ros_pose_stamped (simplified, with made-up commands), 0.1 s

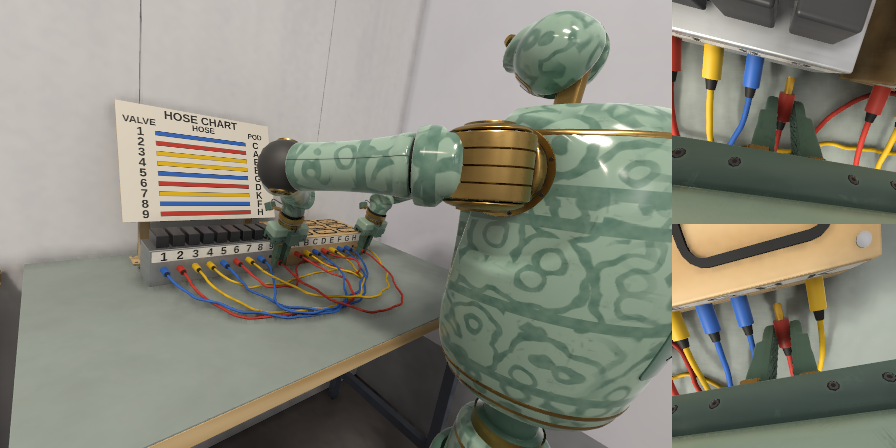R 610 -181 45, 27 -1 -96, 0 -100 1, 15. L 611 161 45, 27 0 -96, 0 -100 0, 15. Base. Camera -128 654 378, 71 -67 -23, -65 -74 15
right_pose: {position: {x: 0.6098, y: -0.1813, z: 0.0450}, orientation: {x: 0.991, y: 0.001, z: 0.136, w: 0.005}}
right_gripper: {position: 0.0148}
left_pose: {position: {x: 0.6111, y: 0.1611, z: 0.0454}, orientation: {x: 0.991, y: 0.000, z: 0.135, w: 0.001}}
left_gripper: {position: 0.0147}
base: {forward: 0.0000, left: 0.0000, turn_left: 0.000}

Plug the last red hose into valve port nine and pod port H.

right_pose: {position: {x: 0.6103, y: -0.1812, z: 0.0453}, orientation: {x: 0.991, y: 0.001, z: 0.136, w: 0.005}}
right_gripper: {position: 0.0003}
left_pose: {position: {x: 0.6124, y: 0.1609, z: 0.0458}, orientation: {x: 0.991, y: 0.000, z: 0.135, w: 0.001}}
left_gripper: {position: 0.0000}
base: {forward: 0.0001, left: 0.0000, turn_left: 0.000}
